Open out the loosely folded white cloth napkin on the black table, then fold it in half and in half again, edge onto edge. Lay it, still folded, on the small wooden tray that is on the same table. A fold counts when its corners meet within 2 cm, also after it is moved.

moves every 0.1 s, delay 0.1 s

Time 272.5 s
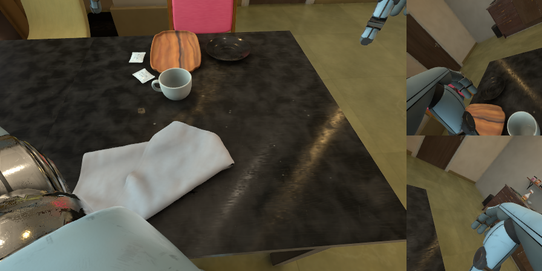C553 R570540337500600500565500576108t516523626i525655627m507655627r489656622l472656603e593507250 L462540363500600500435500424108t516477626i525345627m507345627r489344622l472344603e397549305 E541553

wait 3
R500501500e500498499 Le498498497
Re499496498 L500501500e497496495
Re499494498 L500501499e497496495
Re499494498 Le497496494
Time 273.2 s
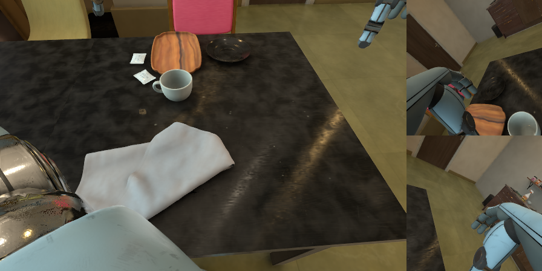C553 R571543338500600500565500576108t516523626i525655627m507655627r489656622l472656603e593508250 L463543364500600500435500424108t516477626i525345627m507345627r489344622l472344603e397550304 E541553

Re499493497 Le497494494
R500500499e499492497 Le496493493
Re499493497 Le496493492
Re498490497 Le496491491
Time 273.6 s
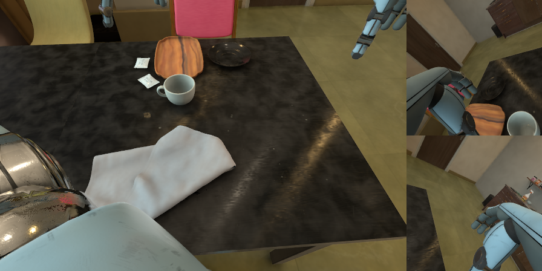C553 R573550340500600500565500576108t516523626i525655627m507655627r489656622l472656603e594510251 L465549366500600500435500424108t516477626i525345627m507345627r489344622l472344603e397553303 E541553

Re498489497 Le496491491
Re498490497 Le497492491
Re498490498 Le497491491
Re497489498 Le497490491
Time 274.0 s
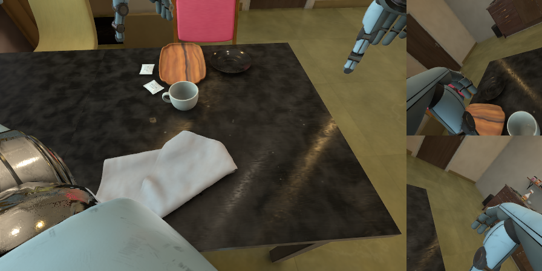C553 R575559343500600500565500576108t516523626i525655627m507655627r489656622l472656603e596515252 L467559369500600500435500424108t516477626i525345627m507345627r489344622l472344603e398558302 E541553

Re497489498 Le497490491
Re497490498 Le498491491
Re497490498 Le498490491
Re497489498 Le498490491
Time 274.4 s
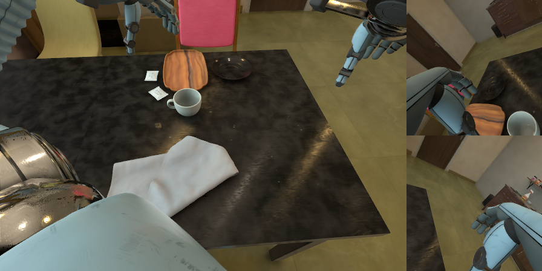C553 R577567345500600500565500576108t516523626i525655627m507655627r489656622l472656603e597520254 L469567371500600500435500424108t516477626i525345627m507345627r489344622l472344603e399564301 E541553

Re497489498 Le498490492
Re497491499 Le499491492
R500499500e497492499 L500499499e500491493
Re498492499 Le500492494
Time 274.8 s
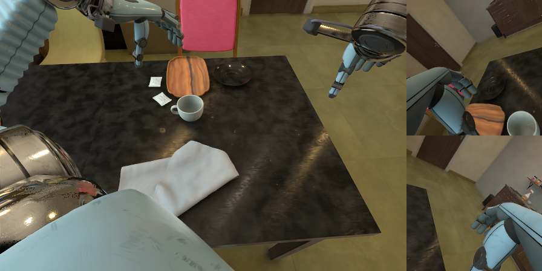C553 R579577347500600500565500576108t516523626i525655627m507655627r489656622l472656603e597524255 L471577373500600500435500424108t516477626i525345627m507345627r489344622l472344603e400568300 E541553

R500499499e498494499 Le500494495
Re499495499 L500499500e500495496
Re499495499 Le500495497
hold
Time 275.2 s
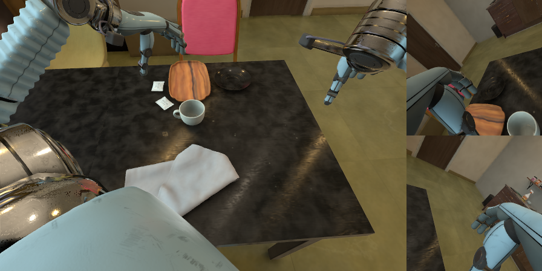C553 R580583349500600500565500576108t516523626i525655627m507655627r489656622l472656603e597528257 L472583375500600500435500424108t516477626i525345627m507345627r489344622l472344603e401571298 E541553

hold
Re500498500 Le500498499
hold
hold
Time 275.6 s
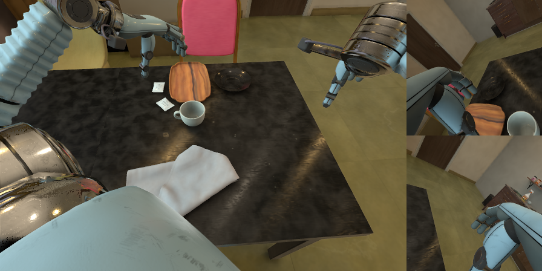C553 R580585349500600500565500576108t516523626i525655627m507655627r489656622l472656603e597529257 L472585375500600500435500424108t516477626i525345627m507345627r489344622l472344603e402572298 E541553

hold
hold
hold
Li499500500m500506501r500501500
Li496500500m499530500r499515504l500506505
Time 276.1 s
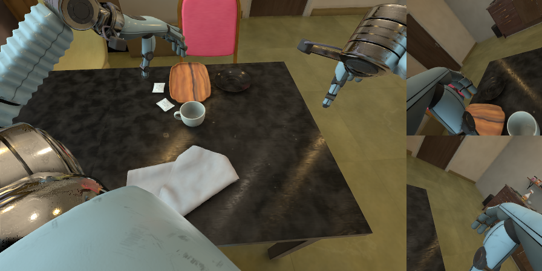C553 R580585349500600500565500576108t516523626i525655627m507655627r489656622l472656603e597529257 L472585375500600500435500424108t516477626i525345627m507345627r489344622l472344603e402572298 E541553

Li493500500m499568482r499564494l503542517
Li493500500m500569464r501585465l508581500
Li497500500m500545461r503565448l508582460
Li498500500m501517478r502526464l504546445
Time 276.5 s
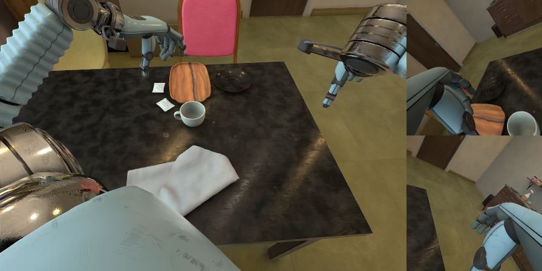C553 R580585349500600500565500576108t516523626i525655627m507655627r489656622l472656603e597529257 L472585375500600500435500424082t516477626i518345627m505412609r488410614l475394619e402572298 E541553

Lm501505491r501505487l500510465
Lt500501500m501504493r500501497l501500490
Lt500501499r500501497l501500497
Lt500500499
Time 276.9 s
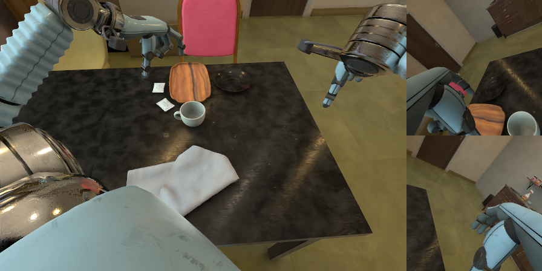C553 R580585349500600500565500576108t516523626i525655627m507655627r489656622l472656603e597529257 L472585375500600500435500424074t516478627i516345627m507430583r490436577l479439566e402572298 E541553

Ri499500500m500498500 Lt500499500r500501497l501500497
Ri497500500m499478502r500488503l500497502 Lr500500497
Ri494500500m498444492r499453501l502470515
Ri493500500m500429471r500422477l507429508 Lr500500498
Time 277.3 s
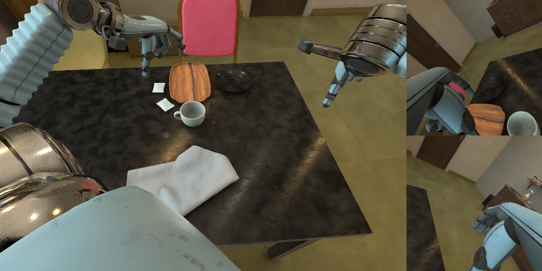C553 R580585349500600500565500576108t516523626i524655627m506648628r489653623l472655604e597529257 L472585375500600500435500424072t516477626i516345627m507431581r490437574l480439563e402572298 E541553

Rm502443455r502427450l509415472
Rr502460454l504444448
Ri499500500r502488474l502480459
Rt500499500m500498495r501498493l500498481
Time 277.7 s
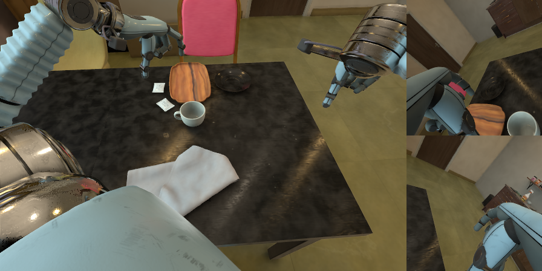C553 R580585349500600500565500576075t516522626i517655627m507571587r490565580l479563584e597529257 L472585375500600500435500424073t516477626i516345627m507431581r490437573l480439563e402572298 E541553

Rt500499499m500499498r500499497l501499493
Rt500500499r500500498l501500496
Rt500501500l501500498
hold
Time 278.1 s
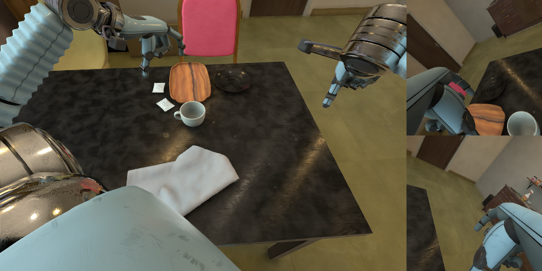C553 R580585349500600500565500576072t516524626i516655627m507569582r491563572l479561564e597529257 L472585375500600500435500424073t516477626i516345627m507431581r490438573l480439563e402572298 E541553

Rl501500499
R498502499500500502500
R494505498500501506500
R489510498500501510500
R484514497500501515500
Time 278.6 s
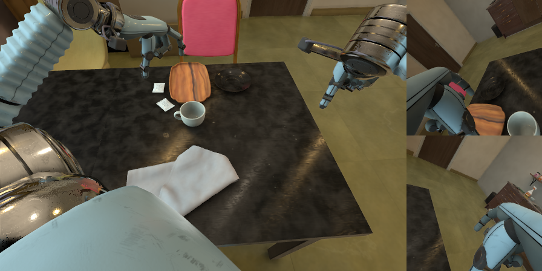C553 R578586349494600500566504575073t516523626i516655627m507569582r491563571l479561563e597530256 L472585375500600500435500424073t516477626i516345627m507431581r490438573l480439563e402572298 E541553

R479516496500503520500e504509496
R474516495499504525500e505510494
R469515495499505529500e505515494
R465512495499507534500e506519492
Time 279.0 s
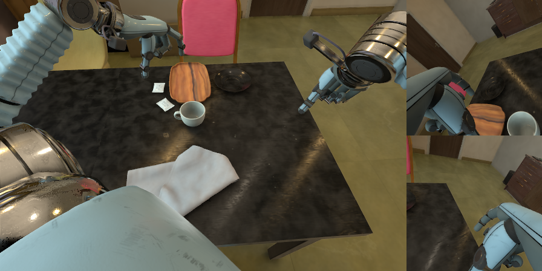C553 R564594347456590500563531571073t516523626i516655627m507569582r491563571l479561563e600536254 L472584375500600500435500424073t516477626i516345627m507431581r490438573l480439563e402572298 E541553

R461506495499509538500e507521489
R460498496499511542500e506522489
R461490498499514546500e506525487
R466480500498517550500e506528484
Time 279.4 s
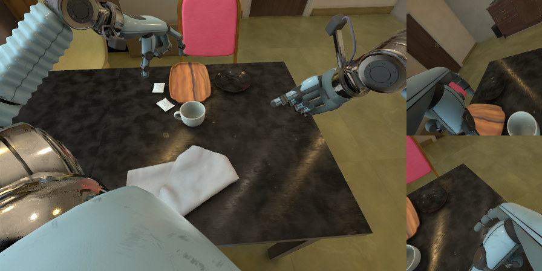C553 R546593346416554509547563562073t516523626i516655627m507569582r491563571l479561563e602543251 L472584375500600500435500424073t516477626i516345627m507431581r490438573l480439563e402572298 E541553

R475470503496519554500e505530482
R487461506495520557500e504530481
R501455509494522559500e503530480
R512451510492523561500e501530480
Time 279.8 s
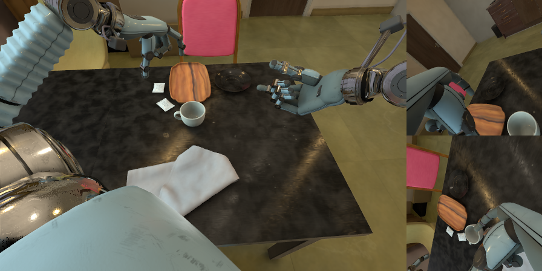C553 R537572350414469540491587548073t516523626i516655627m507569582r491563571l479561563e604559242 L472585375500600500435500424073t516477626i516345627m507431581r490438573l480439563e402572298 E541553

R519450511490521563500e497529484
R522452511488517564500e494527489
R523457511485514565500e491525494
R525465510483511566500e489524497
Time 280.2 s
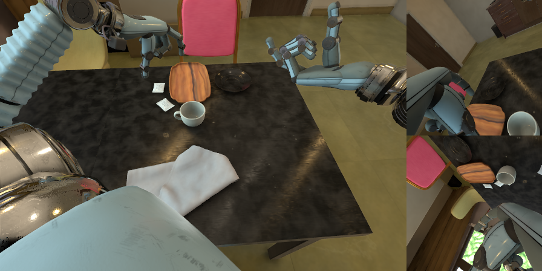C553 R550549357486428568429556543073t516523626i516655627m507569582r491563571l479561563e602569237 L472584375500600500435500424073t516477626i516345627m507431581r490438573l480439563e402572298 E541553

R528476510482508567500e487524498
R530490509480506567500
R531501509479505566500
R533508509480506561500
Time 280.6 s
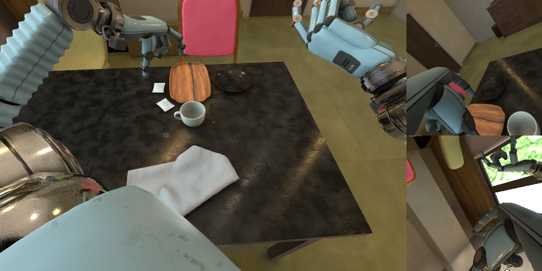C553 R564545361545466583411492545073t516523626i516655627m507569582r491563571l479561563e599576236 L472585375500600500435500424073t516477626i516345627m507431581r490438573l480439563e402572298 E541553

R535510508480508550500e492509503
R536507508480510537500e498499506
R536503505480511523500e504488509
R533497501478510512500e508479511
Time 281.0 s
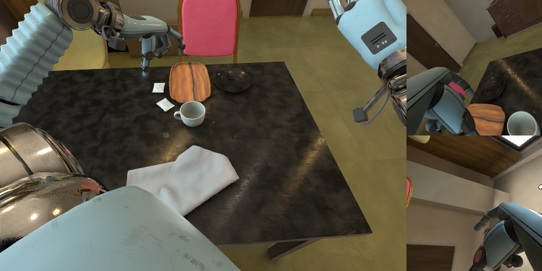C553 R581551365559529575439455565073t516523626i516655627m507569582r491563571l479561563e596579238 L472584375500600500435500424073t516477626i516345627m507431581r490438573l480439563e402572298 E541553

R526494494477506505500e509474511
R519496486476502504500e510475507
R519504474476501510500e511481499
R532520457476505523500e512495482
